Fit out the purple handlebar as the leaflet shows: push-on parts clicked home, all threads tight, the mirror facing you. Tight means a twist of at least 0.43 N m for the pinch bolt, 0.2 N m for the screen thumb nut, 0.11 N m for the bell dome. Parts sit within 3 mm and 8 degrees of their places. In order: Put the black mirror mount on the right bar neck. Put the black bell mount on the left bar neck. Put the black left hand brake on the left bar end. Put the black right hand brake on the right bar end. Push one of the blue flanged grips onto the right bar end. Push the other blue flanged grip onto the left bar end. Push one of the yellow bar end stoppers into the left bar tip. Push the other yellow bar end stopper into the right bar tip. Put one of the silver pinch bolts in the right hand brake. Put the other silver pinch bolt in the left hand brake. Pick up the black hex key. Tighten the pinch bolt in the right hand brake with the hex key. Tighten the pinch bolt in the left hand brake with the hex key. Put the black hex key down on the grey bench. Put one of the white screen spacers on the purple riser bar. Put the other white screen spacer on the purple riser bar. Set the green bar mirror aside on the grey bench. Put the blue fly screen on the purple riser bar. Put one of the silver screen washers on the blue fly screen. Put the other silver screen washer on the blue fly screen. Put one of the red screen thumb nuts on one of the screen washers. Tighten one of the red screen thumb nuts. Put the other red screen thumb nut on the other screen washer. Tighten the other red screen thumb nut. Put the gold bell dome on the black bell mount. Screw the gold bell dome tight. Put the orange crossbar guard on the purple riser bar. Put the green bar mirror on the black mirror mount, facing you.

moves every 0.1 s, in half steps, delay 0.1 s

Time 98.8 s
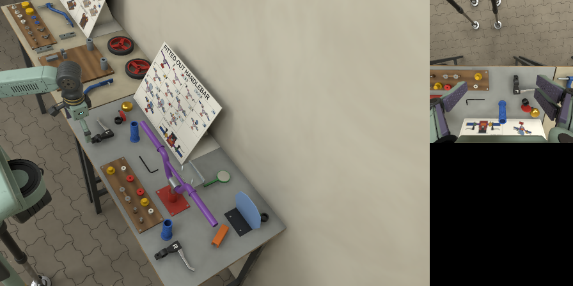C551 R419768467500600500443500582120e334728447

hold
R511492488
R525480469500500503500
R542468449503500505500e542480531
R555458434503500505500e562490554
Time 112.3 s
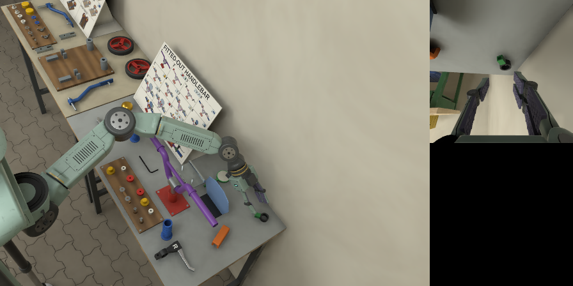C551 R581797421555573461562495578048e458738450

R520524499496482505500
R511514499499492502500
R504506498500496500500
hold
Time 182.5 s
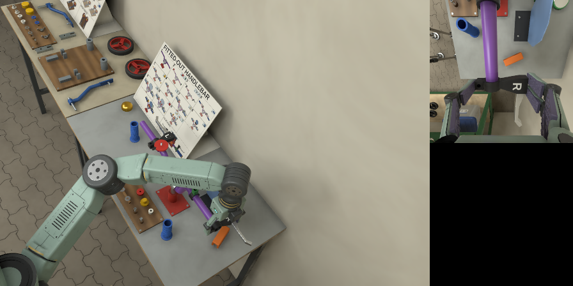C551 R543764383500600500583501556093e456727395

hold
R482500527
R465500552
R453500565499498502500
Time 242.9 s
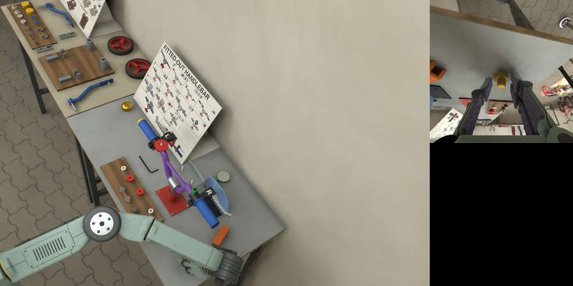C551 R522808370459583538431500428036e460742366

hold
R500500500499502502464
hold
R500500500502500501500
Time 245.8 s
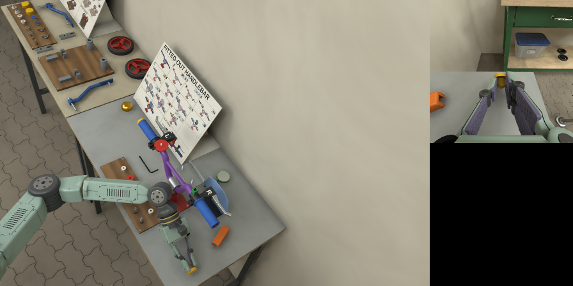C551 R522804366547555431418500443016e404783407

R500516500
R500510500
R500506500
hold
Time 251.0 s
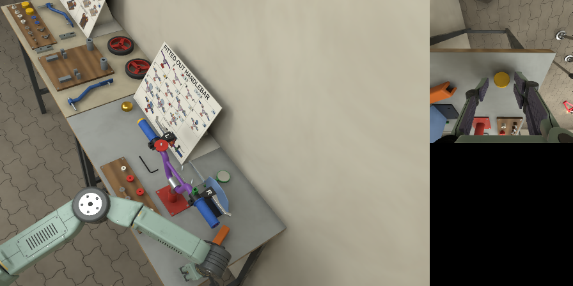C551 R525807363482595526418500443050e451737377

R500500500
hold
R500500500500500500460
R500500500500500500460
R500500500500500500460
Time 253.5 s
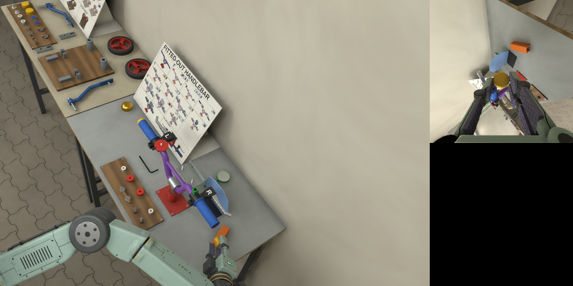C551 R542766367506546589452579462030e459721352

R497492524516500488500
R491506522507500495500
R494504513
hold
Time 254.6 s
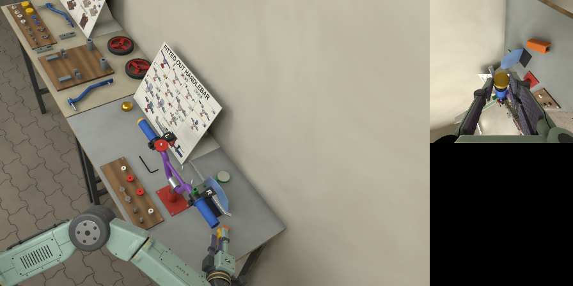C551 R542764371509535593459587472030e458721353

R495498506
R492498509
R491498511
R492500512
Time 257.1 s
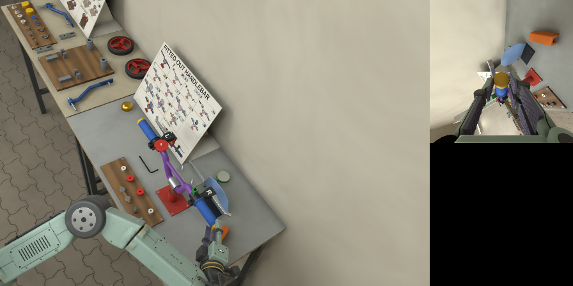C551 R538764378508535593459587471030e454720360

R502500494498502499512
hold
R502500491500502500500
hold
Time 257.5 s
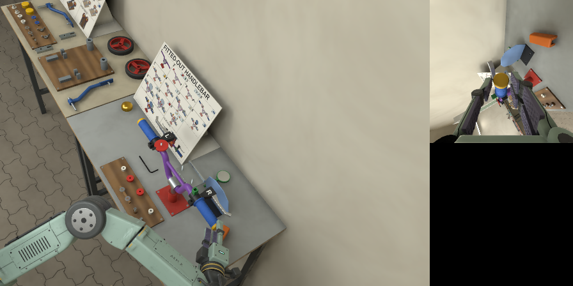C551 R538764376509535593459587471040e454720360

hold
hold
R500498494
R499494486
R497490476
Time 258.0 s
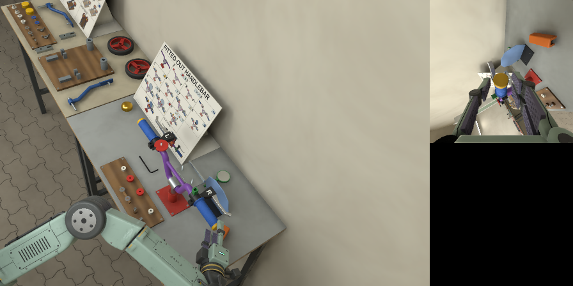C551 R538764376510535593459587472043e455720360

R497490473
R499492480
R501498490
R500500497
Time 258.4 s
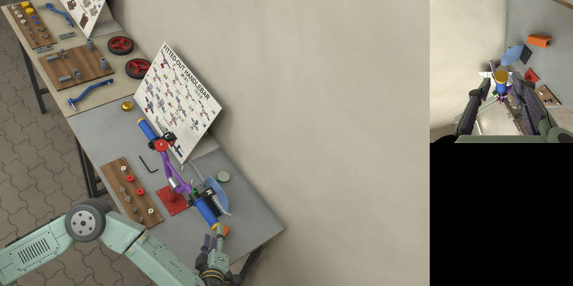C551 R538762371510535593459587472043e455719357

hold
hold
R471508493492500491484
R443520489483498480500
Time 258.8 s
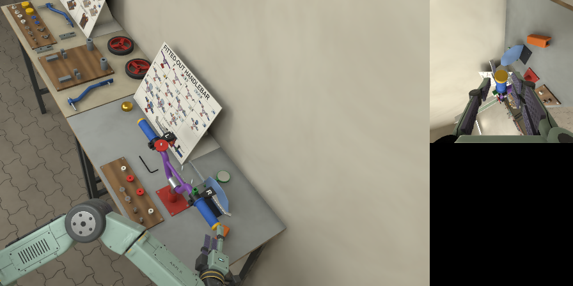C551 R537762371510535593460587471043e455719357

R421534499474496469500
R410548509465492461500e430508604
R406554519458488457500e418526617
R408556528453484456500e405528614
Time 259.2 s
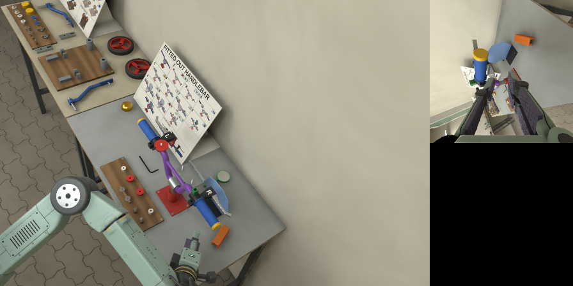C551 R520770370518551584482586452027e444717372

R410552535452480455500e392530605
R412550542449476455500
R415548548448474459500
R418544553447474461500
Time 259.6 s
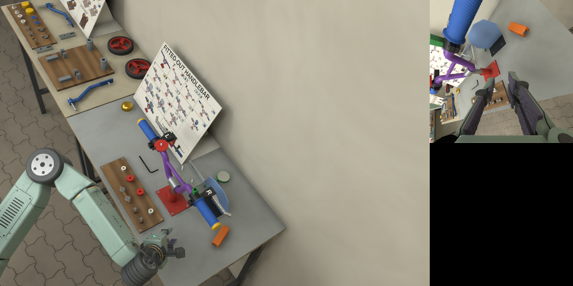C551 R501781378528570566517564425027e421723395

R420542557447472464500
R420540560448470468500
R420540563452472473500e336576526
R422542562455474476500
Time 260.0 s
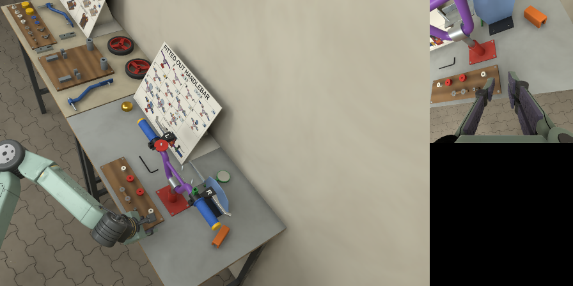C551 R484790390536583543545524414027e389739409

R448538547469482484500
R475534531481490491500
R491526519491494498500
R495514509496498499500
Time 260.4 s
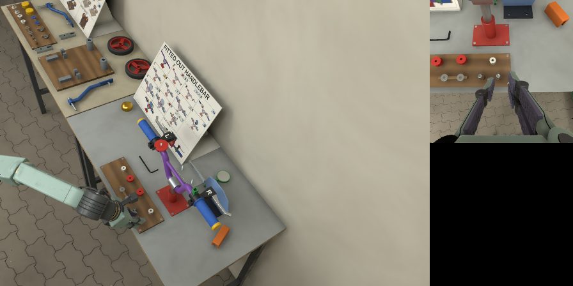C551 R475797399541586529557501418027e364753410

R497504503
hold
hold
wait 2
R502508504
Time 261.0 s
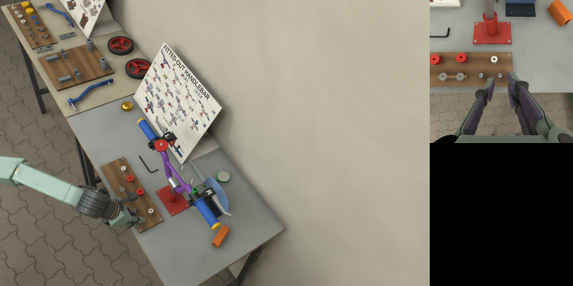C551 R474798400542586529557500418027e363755410

R502516507499498502500
R508524509
R512528511
R510524506
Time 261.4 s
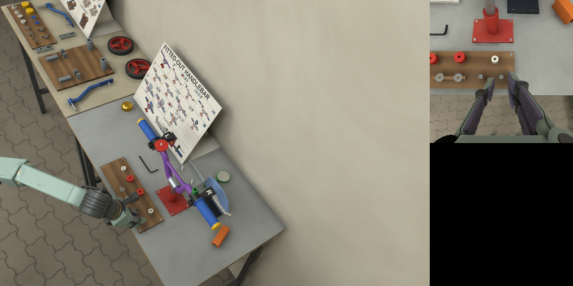C551 R475802402541587528558500418027e364756410

R507514504
R503506503
R502502501
hold
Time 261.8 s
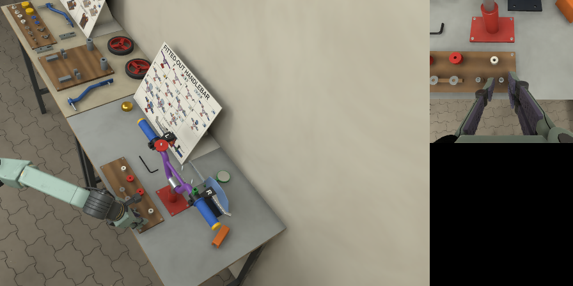C551 R476805402541587528557500418026e365758410

hold
R500500500500500500474
hold
hold
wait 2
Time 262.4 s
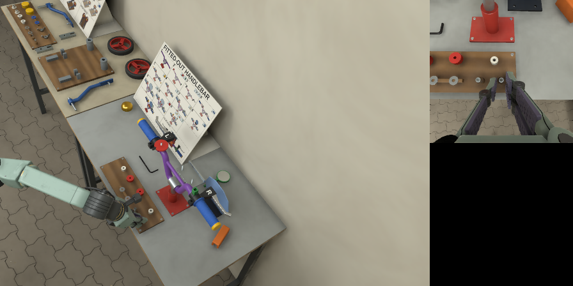C551 R477805402541587528557500418013e365758410

hold
hold
hold
hold
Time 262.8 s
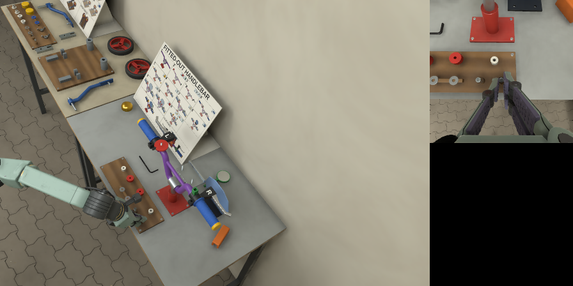C551 R477805402541587529557500418008e365758410

hold
R500492500
R500484500
R500476500
R503470500
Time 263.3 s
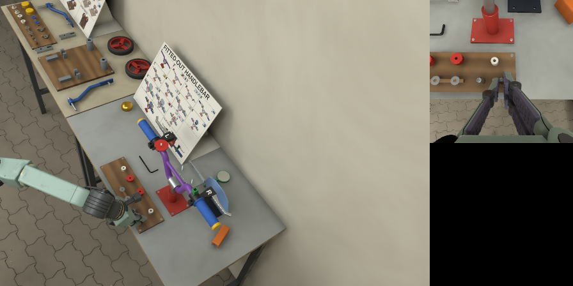C551 R477803402541587529557500418008e365757410

R515448498
R531426498
R549410495497500500500
R562404493496500499500
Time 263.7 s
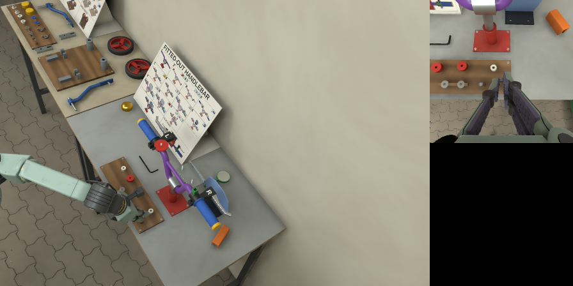C551 R479795402541587528557500418008e369751411

R568402493496500499500
R568400493
R567398490
R567402487504500498500
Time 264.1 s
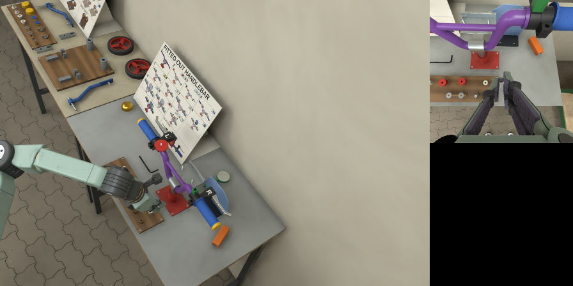C551 R494771401541588526557497418008e385740410

R576414487506500500500
R583432488506500500500
R568468493
R548494497
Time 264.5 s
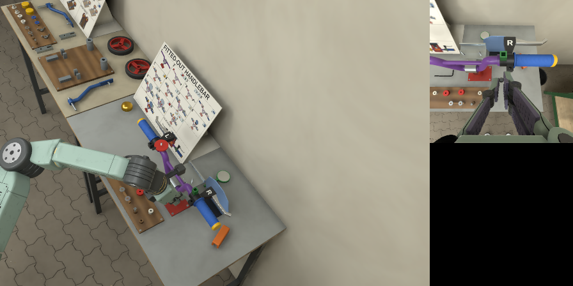C551 R509753398540587528557499418008e402728404

R527506503
R513506503
R504502501
hold
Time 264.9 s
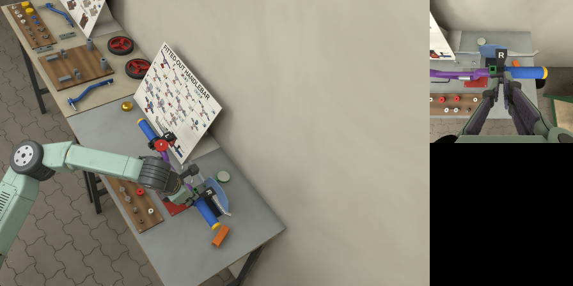C551 R517752398541587528557500418008e408727402

R500500500502500501500
hold
hold
hold
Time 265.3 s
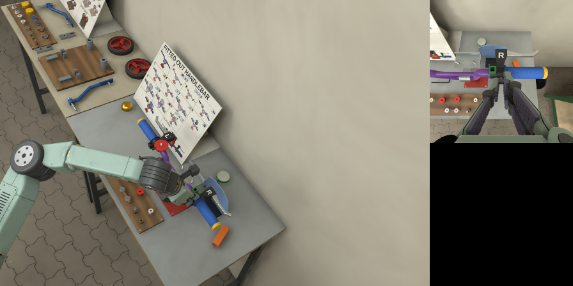C551 R517753398540587529557501418008e409727402

hold
R499504502498500499500
R497508503
R497510503
R500510500
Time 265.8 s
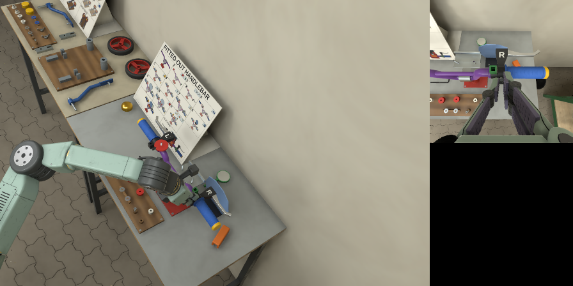C551 R516754398541587528557500418008e408728402

R500508500
R500506500
R500506500
R500508500
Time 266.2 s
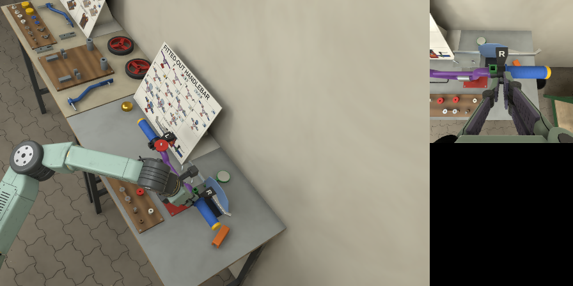C551 R516755398541587529557500418008e408729403

hold
R500502500
hold
hold
R500510500
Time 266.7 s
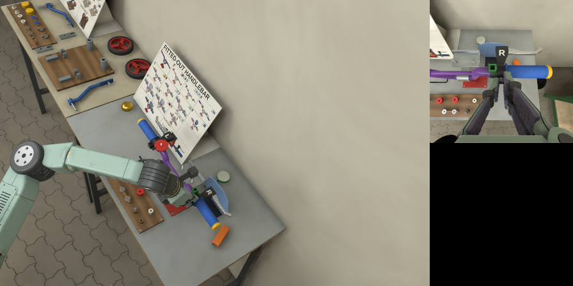C551 R516756398541587528557500418008e408729403

R498518499
R500516500
R500508500
hold
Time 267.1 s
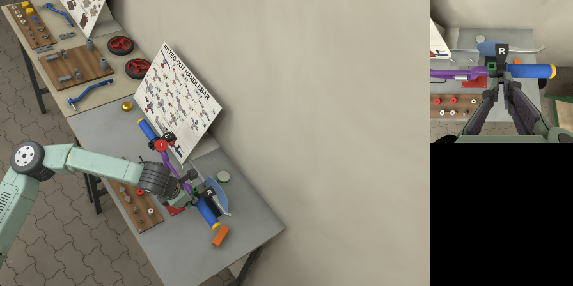C551 R517759398541587528557500418008e407730403

R498502499
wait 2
R498502499500500500510
R498502499500500500507
hold
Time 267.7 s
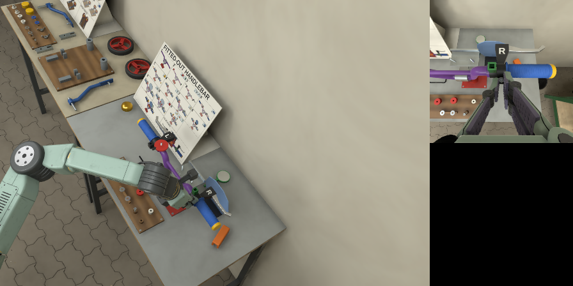C551 R517759398541586529557500418008e407730404

hold
hold
hold
hold
R480496493508512507511
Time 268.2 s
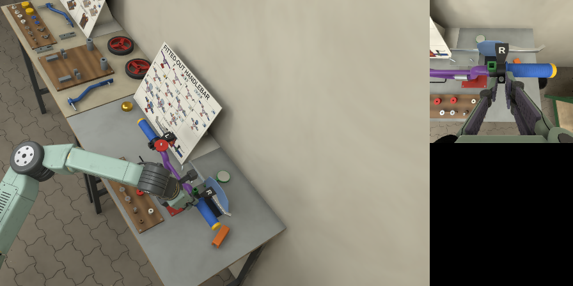C551 R516759398541587529557500418015e407730404

R457496489515526516500
R440514487526544528500
R433538492534558538500
R432550493535568545500
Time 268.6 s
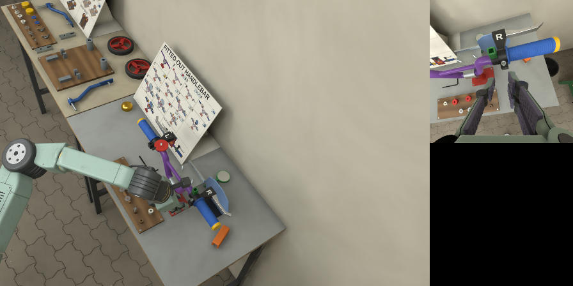C551 R507761396536588532535519408026e403728404

R436548494536570547500
R437550495533570550500
R442550497529570552500e486498501
R443552501525570557500
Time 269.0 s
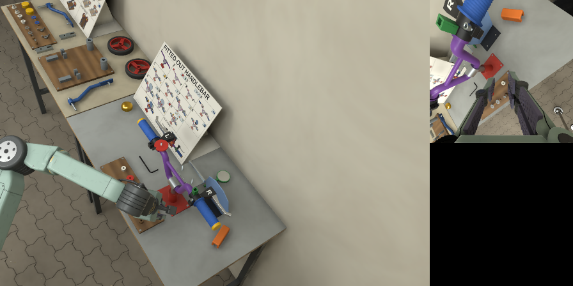C551 R493772395523589540476545414026e396727405

R448554505522570557500
R450556512518572558500
R453558520514570557500
R455560533512566556500
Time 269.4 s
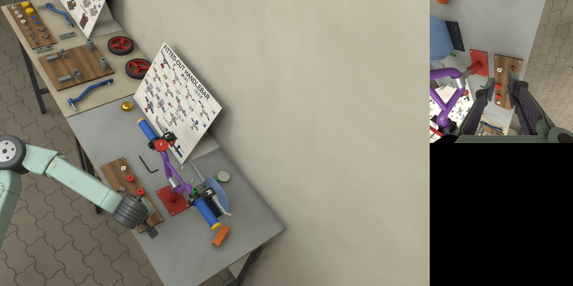C551 R483782396510589545426537444026e394726405

R459558541509562553500
R470554540506548542500
R484544531502528525500
R491528519501514514500
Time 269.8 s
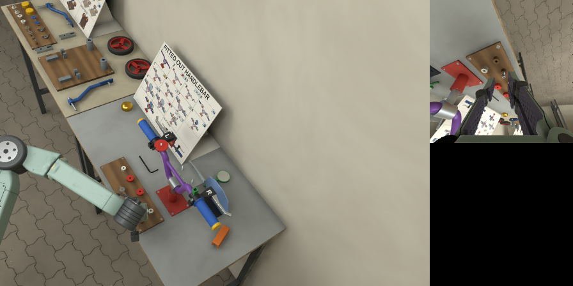C551 R474795405497587550401504487026e392728405

R496514510500508506500
R499506504500504503500
hold
hold
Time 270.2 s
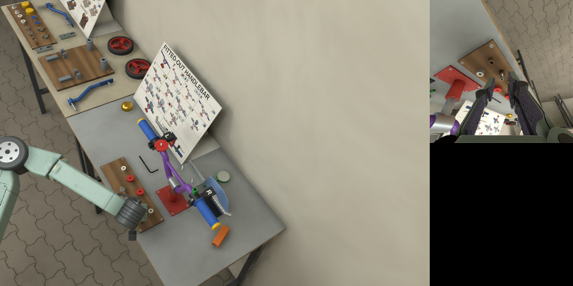C551 R473798407496587550400500492026e392729406

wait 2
R499510504
R499520510
R497524513
R497522513
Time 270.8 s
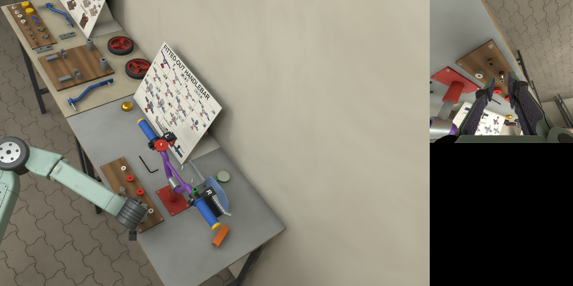C551 R473801408495587550400500492026e392730406

R496520510
R499514507
hold
hold
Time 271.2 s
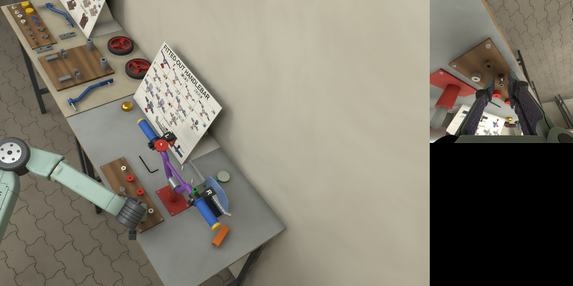C551 R473805410495587550400500492026e392732407

R500500500
hold
R500502500498500499474
hold
R500500500500500500500
hold
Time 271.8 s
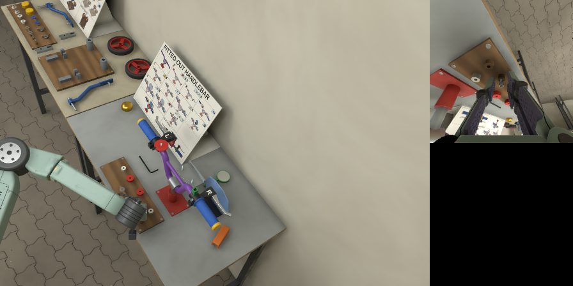C551 R473805410496587549400500492021e391733407

hold
hold
hold
hold
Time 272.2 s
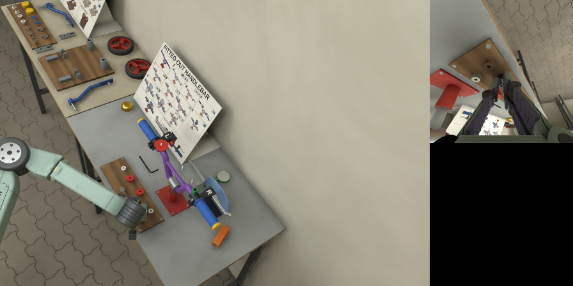C551 R473805410496587550400500492008e392733407

hold
hold
R500492500
R500484500
R500476500
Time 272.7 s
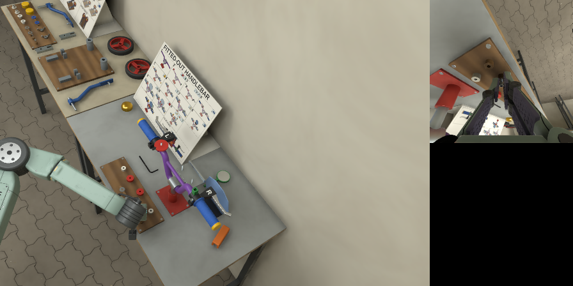C551 R473804410496587550400500492008e391732407

R500470503500502500500
R499452513497508500500e479486497
R500434527496518502500e464488498
R501420544493532502500e449512506
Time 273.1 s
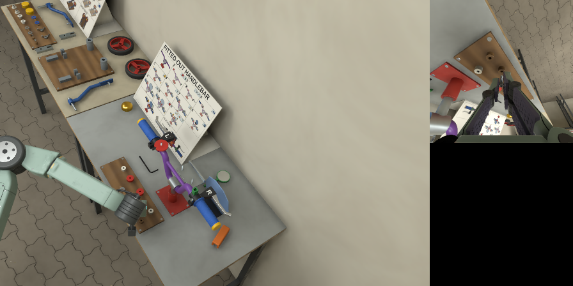C551 R473797411497587549400500494008e389729406

R501418557492544503500e444518506
R498420565493550502500e441508501
R496420565494554500500e445502496
R494420564498556499500
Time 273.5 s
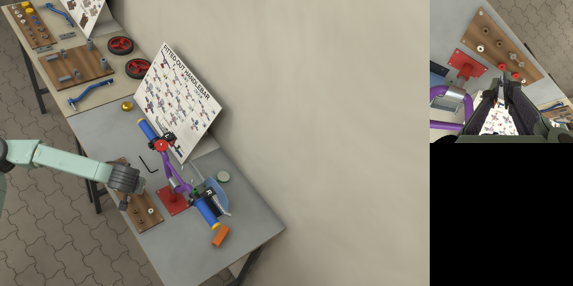C551 R473780422509590543403499523008e378731407

R494422564500556497500
R498422565501556496500
R506426566505552494500
R520434568508546494500
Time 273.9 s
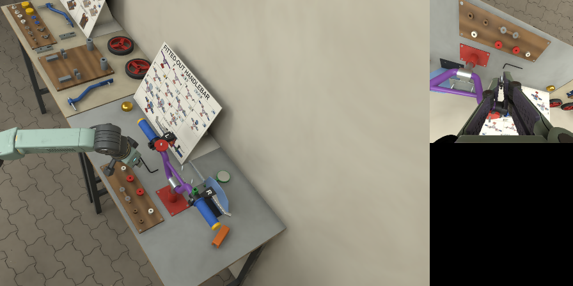C551 R472763436527590534420501561008e369732406

R531446567508540494500
R532470552507528495500
R525496532505512497500
R515506519504504498500
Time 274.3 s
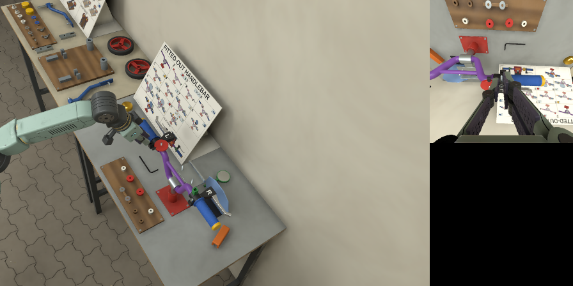C551 R476752448539588528440501580008e373734407

R508504509
R503502503
hold
hold
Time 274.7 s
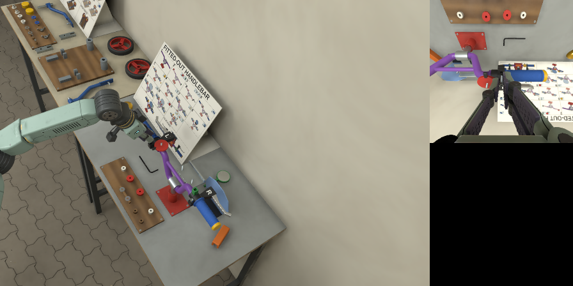C551 R479752452541587529443500582008e375735408

hold
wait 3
R500504500
R498508499498502499500
R497510500
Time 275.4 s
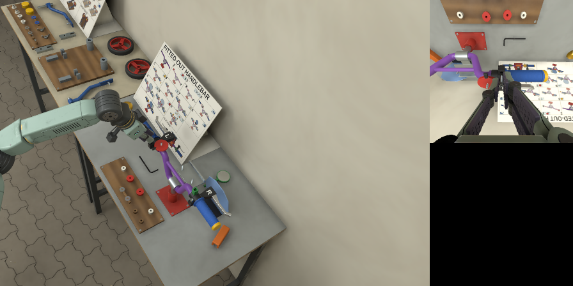C551 R479753452541587529443500582008e375735408

R499510502
R500508500
R501508498
R500506500
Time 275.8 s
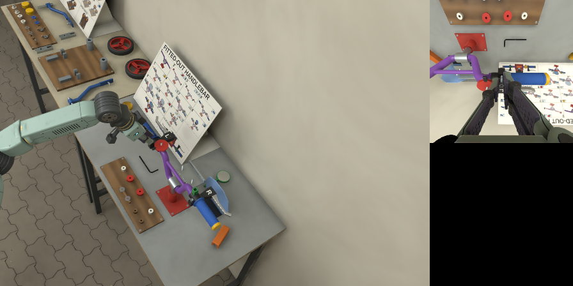C551 R479755452541587528443501582008e374736408

R500506500
R500504500
hold
hold
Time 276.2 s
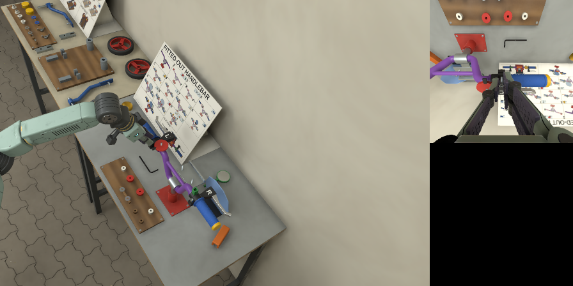C551 R479756452541587528443501582008e374737408

R500508500
R500518500
R500518500
R500510500
hold
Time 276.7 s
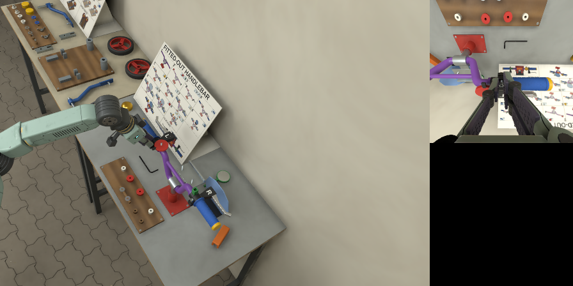C551 R479759452541587528443501582008e373738409

hold
hold
R502502501500500500510
R502502501500500500507
hold
